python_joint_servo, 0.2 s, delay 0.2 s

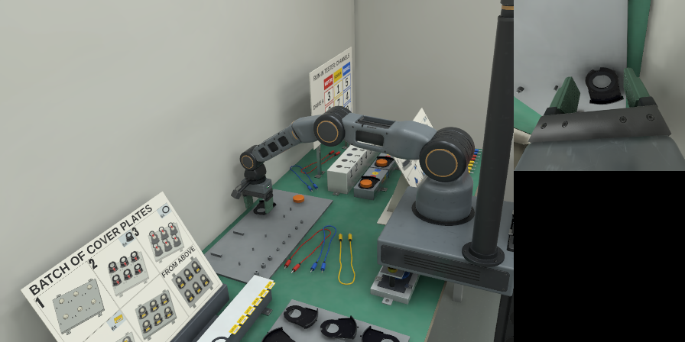R joints 3 76 46 0 57 88, 675 -36 44, 0 0 -100, 100 -3 0, 72. Torso joints 580. Base. Camera -116 1154 878, 49 -75 -44, -86 -50 -11
arm.servo_j([0.059, 1.331, 0.809, 0.001, 0.999, 1.540])
arm.gripper.move(0.072)
torso.move(0.580)
base.move(0.000, 0.000, 0.000)

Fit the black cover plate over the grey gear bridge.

arm.servo_j([0.061, 1.375, 0.758, 0.001, 1.007, 1.520])
